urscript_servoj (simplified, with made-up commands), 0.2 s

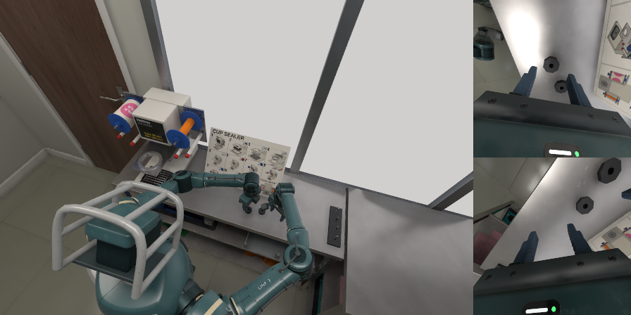R joints 95 20 -108 65 -79 78 -126, 577 -132 66, 0 0 -100, 20 98 0, 56. L joints 71 5 -70 66 64 -98 -33, 535 3 50, 2 0 -100, 100 2 2, 56. Torso joints 340. Base. Camera 51 -303 1077, 50 41 -76, 66 -75 3
right: servoj([1.6554, 0.3462, -1.8788, 1.1270, -1.3793, 1.3572, -2.1916])
right: rq_move(126)
left: servoj([1.2460, 0.0903, -1.2186, 1.1484, 1.1198, -1.7024, -0.5845])
left: rq_move(125)
set_torso([0.340])
set_base([0.000, 0.000, 0.0000])

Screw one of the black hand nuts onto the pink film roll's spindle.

left: servoj([1.2427, 0.0810, -1.2132, 1.1203, 1.1309, -1.7045, -0.5960])
set_base([0.000, 0.000, 0.0002])
